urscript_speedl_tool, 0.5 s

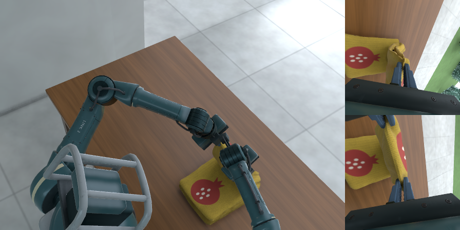R 281 1120 691, 37 86 36, 69 -51 51, 7. L 203 1121 797, 45 86 25, 70 -51 49, 7. Base. Camera 2132, 3 78 63, 100 -4 0

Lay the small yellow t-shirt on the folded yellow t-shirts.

speedl(in_tool([0.003, -0.104, 0.026, 0.08, -0.01, 0.00]), a=5) # right
rq_move(238) # right
speedl(in_tool([0.004, -0.104, 0.024, 0.08, -0.04, 0.02]), a=5) # left
rq_move(237) # left
set_base([0.000, 0.000, 0.000])
